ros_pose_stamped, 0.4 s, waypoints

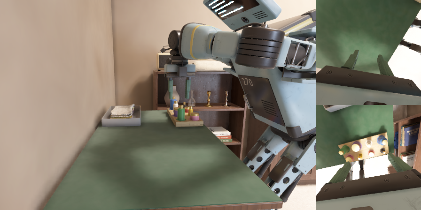R 430 -306 281, 0 0 -100, -1 -100 0, 110. L 498 153 213, 0 -1 -100, -99 -10 0, 55. Base. Camera 643 915 338, -8 -98 -21, -100 8 0
right_pose: {position: {x: 0.4304, y: -0.3056, z: 0.2815}, orientation: {x: 1.000, y: -0.003, z: -0.002, w: 0.001}}
right_gripper: {position: 0.1097}
left_pose: {position: {x: 0.4983, y: 0.1527, z: 0.2125}, orientation: {x: 0.742, y: -0.670, z: 0.001, w: 0.003}}
left_gripper: {position: 0.0552}
base: {forward: 0.0000, left: 0.0000, turn_left: 0.000}

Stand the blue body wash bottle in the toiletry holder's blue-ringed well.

finished: true
